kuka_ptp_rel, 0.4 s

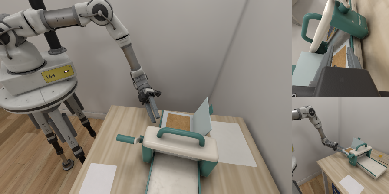R joints -64 77 -4 85 89 -72 51, 483 354 89, 92 -33 -22, -32 -26 -91, 29. Torso joints 349. Camera 782 88 550, -61 45 -65, 60 80 -1

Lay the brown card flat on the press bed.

PTP_REL {A1 -1.05, A2 -8.79, A3 0.48, A4 10.70, A5 0.28, A6 -0.91, A7 1.88}
GRIP(52.4)
